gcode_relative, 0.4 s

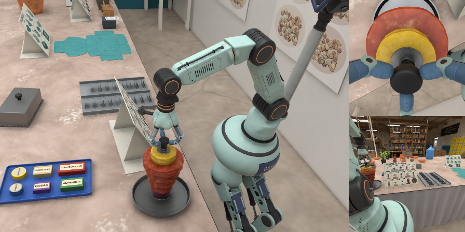R -73 -539 281, 0 0 -100, -11 99 0, 35, tips 0 -26 132, 21 13 132, -22 12 132. Base. Camera 695 -1119 1060, -64 52 -56, 59 80 6

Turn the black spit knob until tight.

G91 G1 X-0.2 Y0.2 Z0.4 A-0.1 B0.0 C43.9 S45.0
M100 (thumb) 0.0 -3.0 1.1
M100 (index) 3.1 2.2 1.2
M100 (middle) -3.4 1.9 0.4
